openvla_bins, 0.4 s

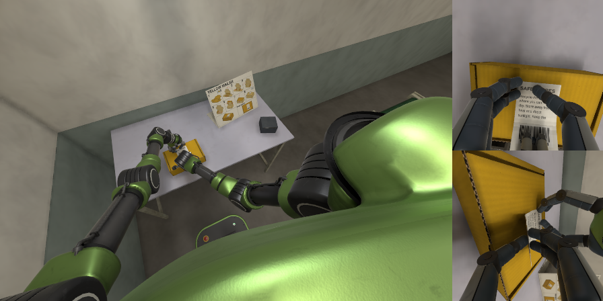R -269 41 973, -37 -30 88, -29 -87 -41, 0, tips 0 -6 144, 12 9 146, -12 9 146. L -325 -13 1016, -11 40 91, 88 -38 28, 16, tips 0 16 144, 12 -17 146, -12 -18 146. Base. Camera 972, 0 -50 -87

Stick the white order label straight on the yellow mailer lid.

128 128 124 128 128 128 35 128 116 129 128 134 129 128 134 129 128 128 128 128 128 128 41 128 129 128 128 128 128 128 128 128 128 128 128
